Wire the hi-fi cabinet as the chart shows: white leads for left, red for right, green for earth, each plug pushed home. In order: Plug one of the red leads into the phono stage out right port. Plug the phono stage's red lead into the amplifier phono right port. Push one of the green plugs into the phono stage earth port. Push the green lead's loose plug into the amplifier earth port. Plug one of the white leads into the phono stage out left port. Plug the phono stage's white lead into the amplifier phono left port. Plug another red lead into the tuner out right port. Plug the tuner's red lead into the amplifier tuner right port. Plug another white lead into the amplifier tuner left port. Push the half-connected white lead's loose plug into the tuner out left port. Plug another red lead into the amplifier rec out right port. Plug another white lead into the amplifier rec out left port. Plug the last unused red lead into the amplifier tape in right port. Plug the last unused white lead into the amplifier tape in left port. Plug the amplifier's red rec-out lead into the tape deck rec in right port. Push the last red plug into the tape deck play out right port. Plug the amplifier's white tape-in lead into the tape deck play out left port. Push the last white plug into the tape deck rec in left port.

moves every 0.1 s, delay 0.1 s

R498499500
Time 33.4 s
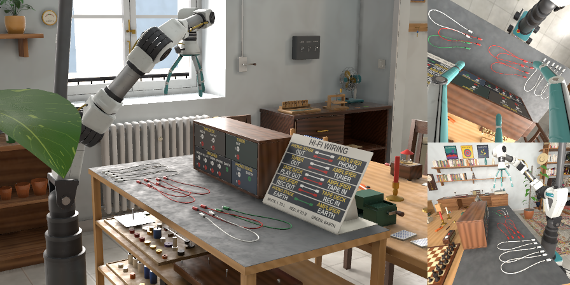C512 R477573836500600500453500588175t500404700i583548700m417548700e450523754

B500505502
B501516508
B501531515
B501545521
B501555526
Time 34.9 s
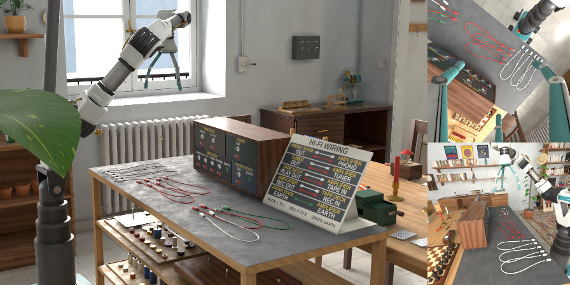C512 R452573887500600500441500581175t500404700i583548700m417548700e436524802

hold
hold
hold
hold
hold
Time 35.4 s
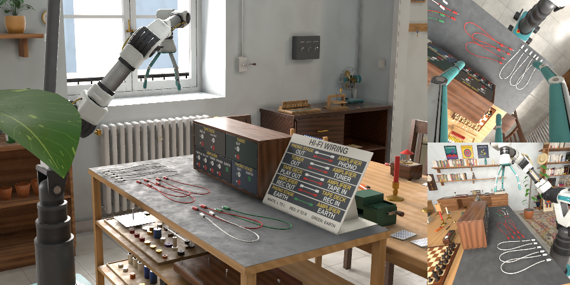C512 R450573889500600500441500581175t500404700i583548700m417548700e435523804

R498498500 B500500500
R497492500e507502500
R496482500e511499501
R496472499500500499500e513495502
R497465498e512491504
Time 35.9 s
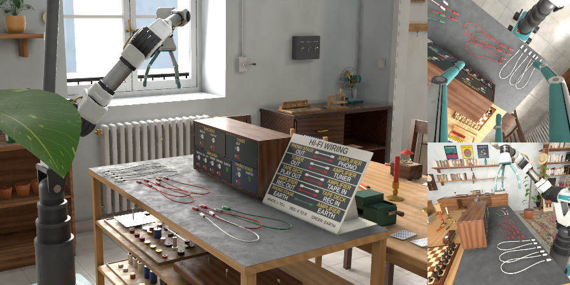C512 R450569889500600500441500581175t500404700i583548700m417548700e437522804

R498465500e510489506
R499468501e509487506
R499470501e508486506
R499472501e509487505
R499478501e511489504
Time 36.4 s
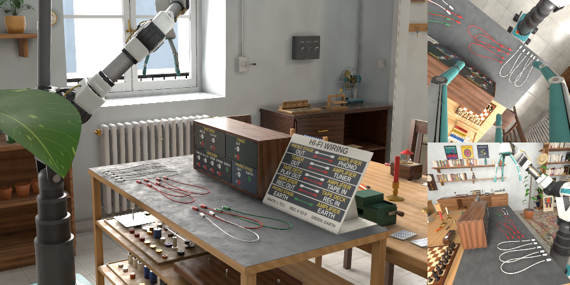C512 R450558889500600500441500581175t500404700i583548700m417548700e440518806

R500487502500500501500e512497504
Re510502503
hold
hold
hold
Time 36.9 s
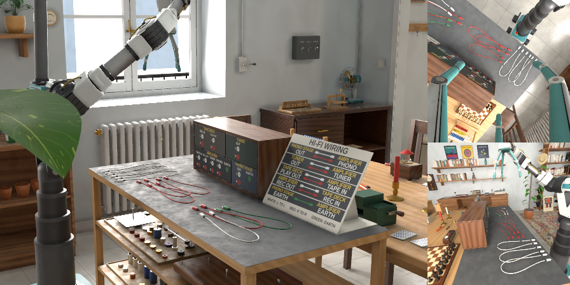C512 R450554889499600500441500581175t500404700i583548700m417548700e443516808

hold
hold
R502507491500499499500t500502500i498499500m502499500e501500486
R507516480500497499500t500508500i493496500m507496500e504503472
R512529464501490498500t500512500i490494500m510494500e511511453
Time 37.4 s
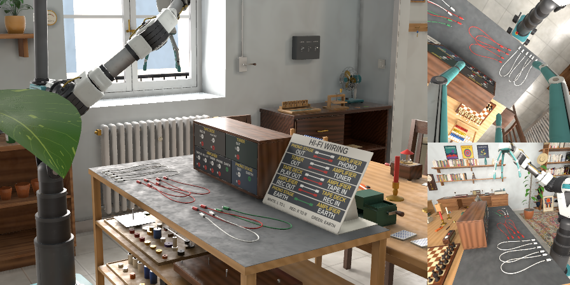C512 R451555888500600500440500580175t500406700i582547700m418547700e443516807

R517539452502481497500t500511500i490495500m510495500
R521548443503473496500t500511500i491495500m509495500
R523554438504469495500t500511500i491495500m509495500
R524557435504467495500t500511500i491494500m509494500
R524558434504467495500t500511500i491494500m509494500
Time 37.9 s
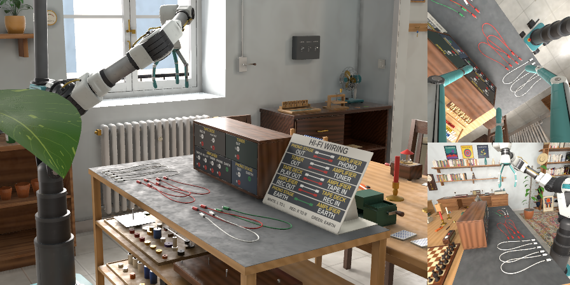C512 R459572869504600504420501560137t500426700i565538700m435538700e449524784

R524558434505467495500t500511500i490494500m510494500
R524558434505468496500t500511500i490495500m510495500e492560420
R524559434505468497500t500511500i490495500m510495500e484561423
R524560435505468497500t500511500i490494500m510494500
R524561435506468498500t500511500i490494500m510494500
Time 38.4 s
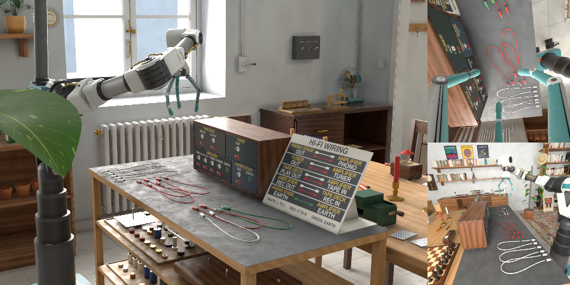C512 R470595843506599514402503520100t500445700i549529700m451529700e449547753

R525560435506468498500t500512500i490494500m510494500
R525561435506468499500t500512500i490494500m510494500
R525561435506468499500t500512500i490494500m510494500
R525562436506467499500t500512500i489494500m511494500
R525563437506467500500t500513500i489494500m511494500
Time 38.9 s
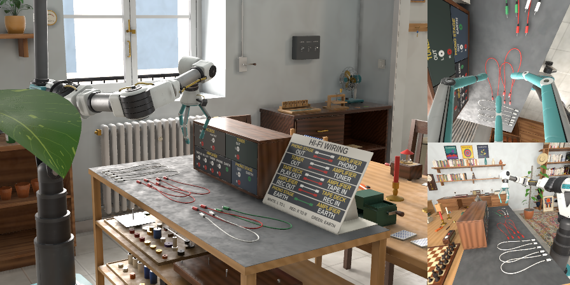C512 R480619819498597524403504477061t500465700i533519700m467519700e438569730

R525564437506467500500t500513500i489494500m511494500
R525565439506467501500t500512500i489494500m511493500
R524566441506467502500t500506500i495497500m505497500
R522565445506468502500t500503500i495497500m505497500
R517559455504475501500t500505498i495497498m505497498
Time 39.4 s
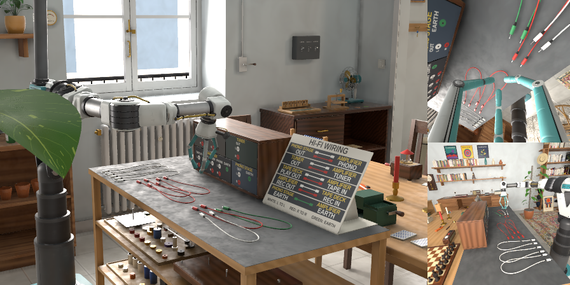C512 R490645795484595528422505437027t500482700i518511700m482510700e429578722

R512551466503483500500t500512496i486492495m514492495
R506537479501490499500t500499500i499499500m501500500
R502526489t500495502
R498516496
R497509500m498501501
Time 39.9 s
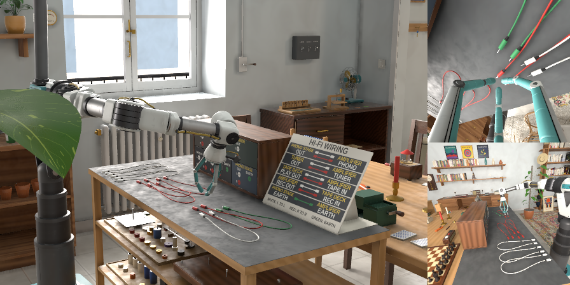C512 R494663784477593528436507423019t500484699i513508699m487508699e431578723

hold
hold
R498499501
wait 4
R497497501
hold
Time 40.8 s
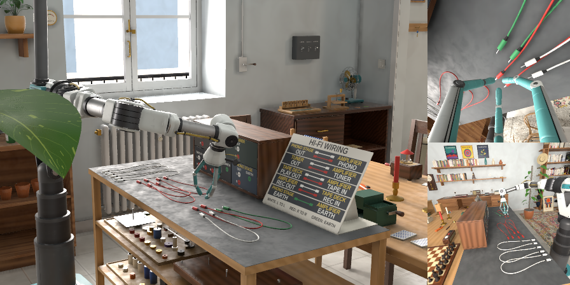C512 R493665784477593527436507423020t500484700i514508699m485509700e431579723

hold
hold
R498498500
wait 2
R498515501500499500500
R498532501
R498539501500499501500
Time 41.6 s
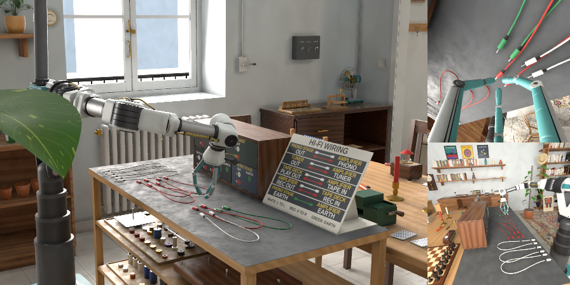C512 R493665784477593527436507423020t500484700i514508699m485509700e431579723

R498535501
R498522500
hold
hold
Ri504502503
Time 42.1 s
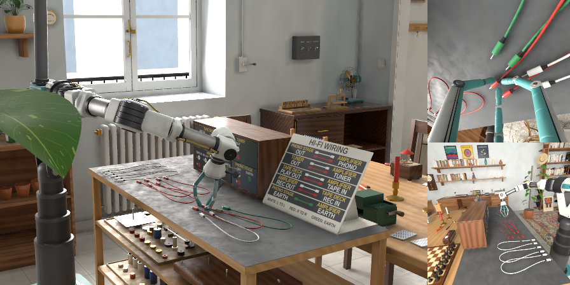C512 R493676784476593527437507423018t500483700i511507697m485509700e434579726

Ri505503503
Ri507503504
Ri508503504
Ri510504505
R496503502i510504505
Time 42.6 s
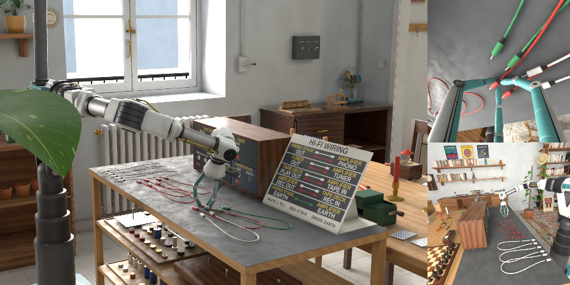C512 R493677784477593527437507423017t500483700i510507697m485509700e434579726

Ri511504505
Ri512505505
Ri513505505
Ri514505505
hold
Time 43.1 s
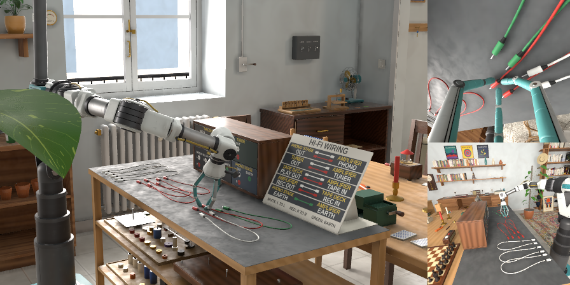C512 R493676784477593527437507423018t500483700i511507698m485509700e434579726

Ri515506506
Ri515506506
Rt500504500i505501504m504498500
Rt500505500i500499502m505497500
Rt500505500i499499502
Rt500503499i501499501m503498499
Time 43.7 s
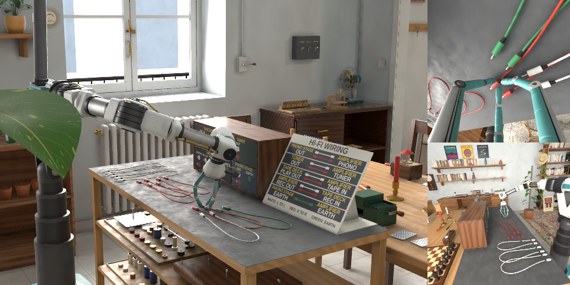C512 R493676784477593527437507423013t500486700i510506698m489507700e434579726

Rt500516494i487491494m517490492
Rt500528488i473482486m531482483
R496500501t500534484i465478479m536478478
R496495500m532477480
R496488501500501500500i467477479m531476480
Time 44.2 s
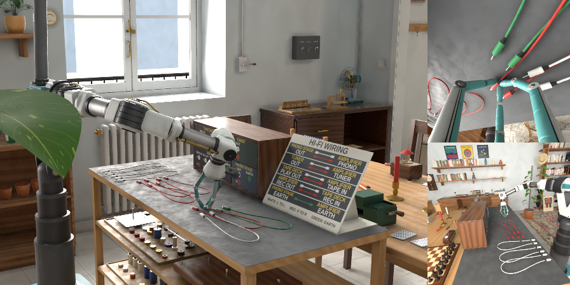C512 R493677785477593528437507423005t500489698i505506697m496506697e434579726

R497481503500507500500t500530486i469476480m530475480
R499475509500517500500t500522491i478480487m521480487
R500473518500531500500t500521492i480481488m520480488
R502474529500543500500
R504478539500552500500
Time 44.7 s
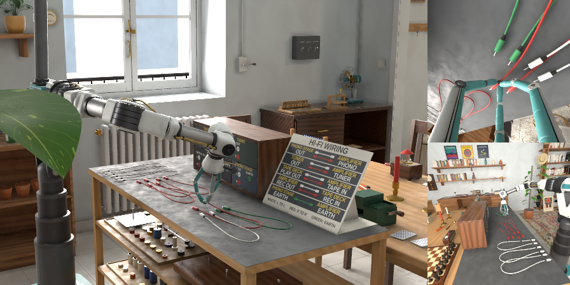C512 R493670788483593531423507437005t500489698i504506697m495506698e429579722

R506483547501557500500
R508488552501559500500
R510491556501559500500m519480488
R513494559501557500500
R516497560501556499500t500525489i476479485m523478485e533492528
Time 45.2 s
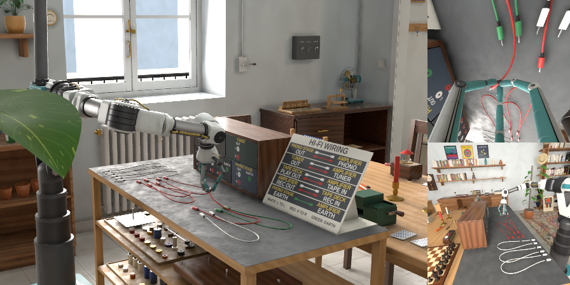C512 R498665805507594534400507500005t500489698i504506697m495506698e428579721

R521500561501555499500t500524490i478480486m521479487
R524502560501552499500t500527488i475478484m524477484e550484552
R526503553501542500500t500531486i472476481m528475481e546484553
R526502542501530499500t500533485i470475480m530474480
R522501528t500530487i473477482m527475482
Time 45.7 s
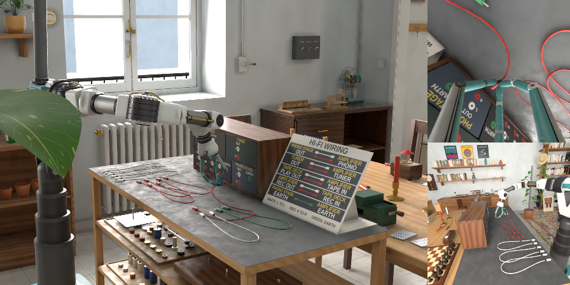C512 R507666827528594522424507565004t500488698i503505696m495505697e444574737

R516501517500508499500t500522492i482481489m518480489
R511500510i483481489
R507500506t500524491
R504499504
hold
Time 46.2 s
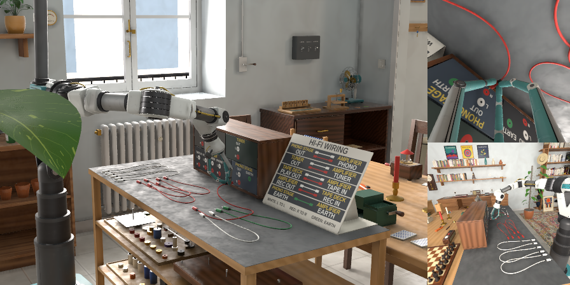C512 R515667835531593518435507575004t500487699i503504696m494504698e451572747

hold
hold
hold
R501498502496497503500
R504498504493493506500t500526490i484481490m518480489
R506498506493493507500
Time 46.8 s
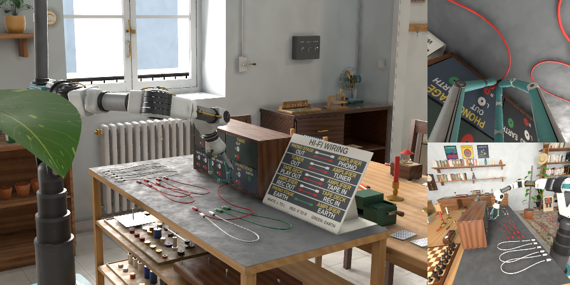C512 R516667835531594517434508575004t500487699i503504696m494504698e452572748

R506499506
R507498505
R508498506500499500500
R509498506501500498500t500526489i485481489m517480489
R510498507
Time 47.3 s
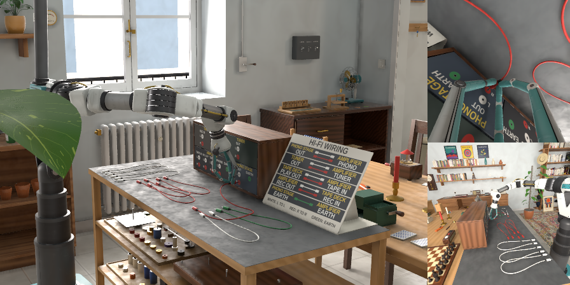C512 R518667836524596513429508570004t500488699i503504696m494504698e455572754

R511498507501500497500
R512497508t500530487i481478486m520477486
R509498507501500498500t500533485i477476484m523475484
R507497506t500535483i472474480m526473481
Rt500532485i471473480m525472481
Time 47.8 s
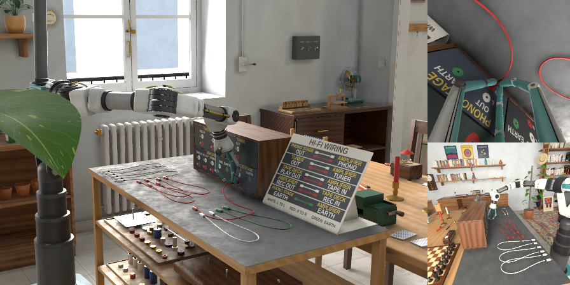C512 R521668838525596514429509570004t500489698i505505696m496505698e456572757

R505497504t500531486
hold
hold
R500497501t500516494i485486491m514486492
R496497499t500500499i499500500m500500501
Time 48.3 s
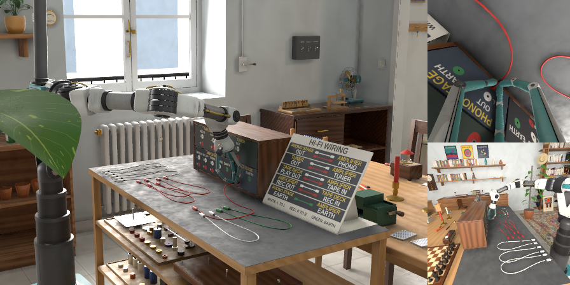C512 R522668839526596514429509570004t500489698i505505696m496505698e456572757

R494493498t500499500i501500500m499500500
R491487496501499499500t500499500i501500500m499501500
R487480490501496500500t500499500i502500500m499501499
R482474483501492500500t500498501i504502501m495502500
R475470470501486499500t500498501i506502502m493502501
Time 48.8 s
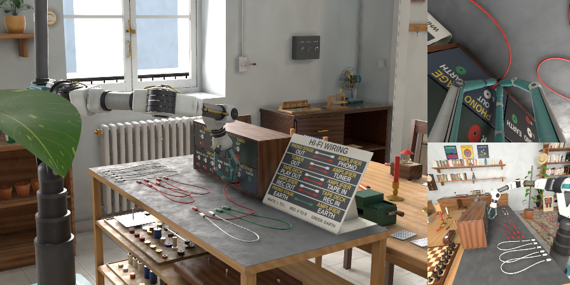C512 R519663836526595516427508568010t500486698i507507697m493507698e453571751

R468469456501480499500t500498501i506501502
R463471442501475499500i504501501m496501501
R459476433502472500500t500499501
R457482429502471500500t500499501i501500501
R456488427502470500500
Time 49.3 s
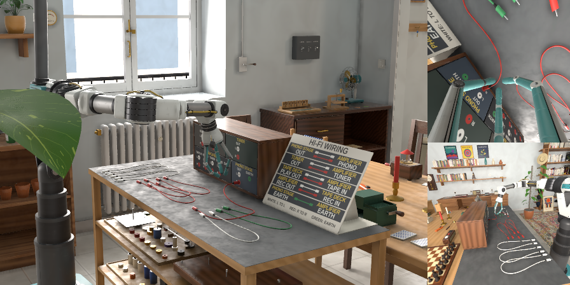C512 R507653818522595525411508546019t500484699i513508699m486508699e440574732

R456494426502470500500i501500500
R456500426502470500500e435526459
R458508428502470501500e438528466
R461517434502471501500
R468525448502476501500
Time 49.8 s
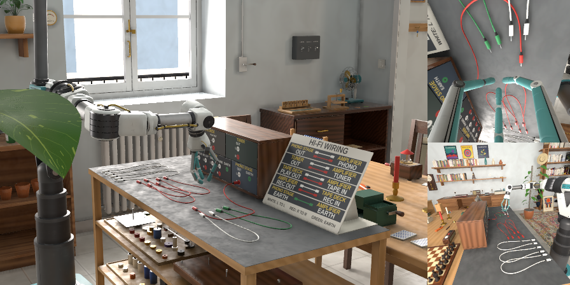C512 R490653789510594534401508508020t500483700i514508699m486508699e414583712

R476529463501483501500
R485526479500490500500
R491521490500495500500
R495514497
R497509501
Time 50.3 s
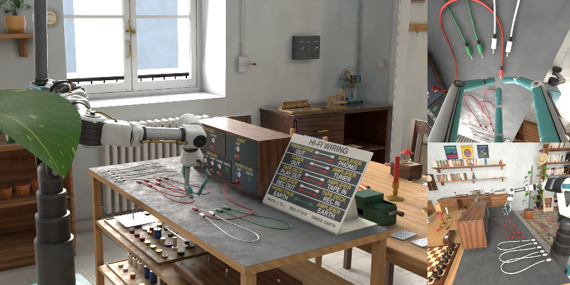C512 R482663777502593536401507489020t500483700i515508699m486508699e403587707

hold
hold
hold
hold
R501498500500491500500
R504497500500481500500e517500507
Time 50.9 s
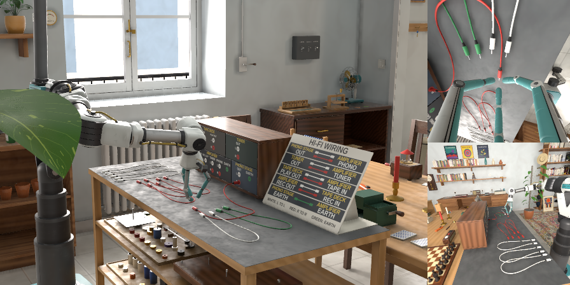C512 R482665778502593536401507488020t500483700i515508699m486508699e403587707

R508496499500467500500
R510496499500459500500
R509497499500459500500
R507498500500466500500
R503500502500478499500
